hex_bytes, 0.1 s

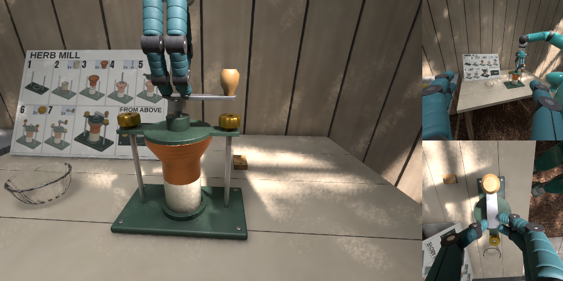R -41 24 247, 0 100 -1, -9 -1 -100, 15, tips 0 -16 146, 12 17 147, -12 17 147. L -456 -143 -161, 35 11 93, 94 0 -35, 126, tips 0 75 145, 12 -74 147, -12 -74 147. Base. Head -26 23. Camera 233, 0 39 92, 100 0 0

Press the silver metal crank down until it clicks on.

800800800800800800F5C8008008008008008008007F4800800800800800800800000800800800800800800800800800800800800800800
